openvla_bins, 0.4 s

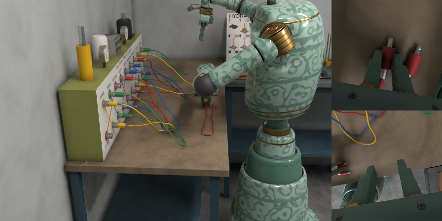R 185 -382 2112, -14 91 40, 12 -38 92, 34. L 198 -35 2002, 5 66 75, 100 0 -7, 16. Base. Camera 1586, -3 -92 -39

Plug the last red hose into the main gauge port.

128 128 128 128 128 128 78 124 90 100 128 126 127 0 128 128 128
